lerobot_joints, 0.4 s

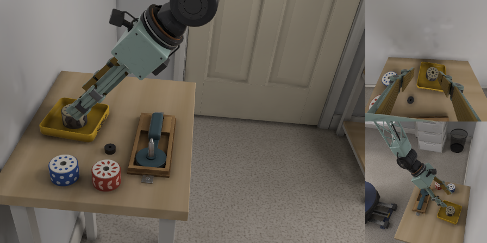R joints 6 55 106 0 -22 0, 1004 -110 106, 66 -7 -75, -11 -99 0, 85. Torso joints 164. Camera 786 623 609, 0 -80 -60, -100 -5 7
{"j1.pos": 6.4, "j2.pos": 54.9, "j3.pos": 105.6, "j4.pos": 0.0, "j5.pos": -21.8, "j6.pos": 0.0, "grip.pos": 48, "t1.pos": 163.8}

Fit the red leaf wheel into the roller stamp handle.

{"j1.pos": 1.6, "j2.pos": 52.5, "j3.pos": 113.8, "j4.pos": -0.2, "j5.pos": -26.7, "j6.pos": 0.2, "grip.pos": 48, "t1.pos": 163.7}
